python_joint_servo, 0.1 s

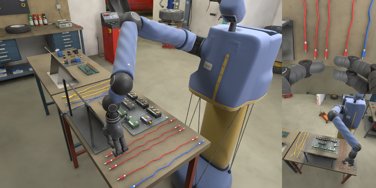R joints 113 7 -126 76 -63 29 70, 903 17 132, 0 0 -100, 1 100 0, 15, tips 0 -20 159, 15 18 160, -15 18 160. Torso joints 691. Base. Camera 1208 610 830, -52 -68 -51, -80 61 1
arm.servo_j([1.966, 0.122, -2.199, 1.325, -1.092, 0.509, 1.213])
arm.gripper.move(0.015)
arm.move_thumb(0.000, -0.020, 0.159)
arm.move_index(0.015, 0.018, 0.160)
arm.move_middle(-0.015, 0.018, 0.160)
torso.move(0.691)
base.move(0.000, 0.000, 0.000)

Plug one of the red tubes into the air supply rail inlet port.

arm.servo_j([1.948, 0.129, -2.198, 1.335, -1.083, 0.487, 1.220])
arm.move_thumb(0.000, -0.020, 0.158)
